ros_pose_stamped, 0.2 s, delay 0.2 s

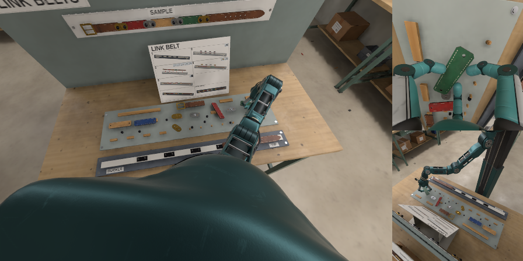R 664 -112 43, -1 0 -100, -100 -8 1, 41, tips 0 -33 137, 23 13 136, -23 13 136. Base. Head 19 62. Camera 96 21 712, 44 15 -89, 33 -95 0
pose: {position: {x: 0.6637, y: -0.1123, z: 0.0433}, orientation: {x: 0.736, y: -0.678, z: -0.002, w: 0.003}}
gripper: {position: 0.0411}
thumb: {thumb_x: 0.0000, thumb_y: -0.0333, thumb_z: 0.1375}
index: {index_x: 0.0230, index_y: 0.0133, index_z: 0.1357}
middle: {middle_x: -0.0231, middle_y: 0.0134, middle_z: 0.1361}
base: {forward: 0.0000, left: 0.0000, turn_left: 0.000}
head: {pan: 0.331, tilt: 1.088}

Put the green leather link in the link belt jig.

pose: {position: {x: 0.6610, y: -0.1124, z: 0.0459}, orientation: {x: 0.735, y: -0.678, z: 0.000, w: 0.001}}
gripper: {position: 0.0266}
thumb: {thumb_x: 0.0000, thumb_y: -0.0282, thumb_z: 0.1353}
index: {index_x: 0.0240, index_y: 0.0113, index_z: 0.1357}
middle: {middle_x: -0.0232, middle_y: 0.0104, middle_z: 0.1349}
base: {forward: -0.0128, left: 0.0000, turn_left: -0.003}
head: {pan: 0.329, tilt: 1.089}
